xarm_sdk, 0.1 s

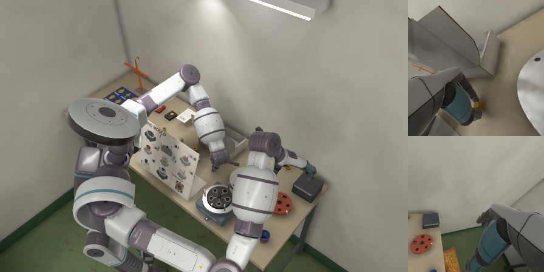R 724 -124 1327, 0 0 -100, 100 0 0, 119, tips 21 -14 152, 30 130 154, 6 130 155. L 465 348 833, -26 2 -96, -8 -100 0, 5, tips 21 -39 153, 24 -74 155, 9 -55 80. Base. Camera 388 -939 2440, 2 69 -72, 100 -7 -4
right.set_servo_cartesian([723.9, -124.2, 1327.2, 179.8, -0.2, 90.0])
right.set_gripper_position(850)
right.move_thumb(21.3, -13.6, 151.9)
right.move_index(30.0, 129.6, 153.6)
right.move_middle(5.7, 130.3, 154.5)
left.set_servo_cartesian([465.2, 348.3, 833.2, 180.0, 15.3, -4.7])
left.set_gripper_position(35)
left.move_thumb(20.8, -38.8, 152.9)
left.move_index(24.1, -73.6, 154.7)
left.move_middle(9.0, -54.8, 79.5)
base.move(0.0, 0.0, 0.0)

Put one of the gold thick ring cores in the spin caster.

right.set_servo_cartesian([723.5, -124.3, 1327.7, 179.8, -0.2, 90.0])
right.move_thumb(21.2, -13.5, 151.9)
left.set_servo_cartesian([467.5, 335.9, 863.2, 180.0, 15.3, -5.7])
left.set_gripper_position(0)
left.move_thumb(23.1, -51.3, 149.3)
left.move_index(25.9, -61.8, 151.0)
left.move_middle(9.0, -55.5, 78.4)
base.move(-0.1, 0.0, 0.0)
